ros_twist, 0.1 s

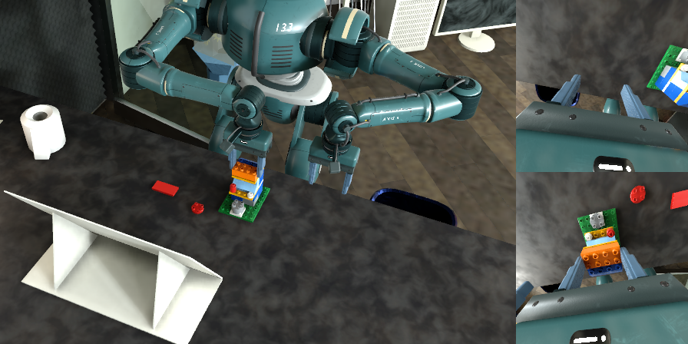R 383 76 120, 0 0 -100, 1 -100 0, 62. L 352 282 123, 1 0 -100, 1 -100 0, 74. Base. Camera 1390 462 1169, -67 -24 -70, -37 93 4

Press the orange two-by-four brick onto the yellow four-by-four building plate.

right_twist: {linear: {x: 0.000, y: 0.001, z: -0.034}, angular: {x: 0.00, y: 0.00, z: 0.00}}
right_gripper: {position: 0.053}
left_twist: {linear: {x: 0.000, y: 0.000, z: 0.000}, angular: {x: 0.00, y: 0.00, z: 0.00}}
left_gripper: {position: 0.074}
cmd_vel: {linear: {x: 0.000, y: 0.000}, angular: {z: 0.00}}
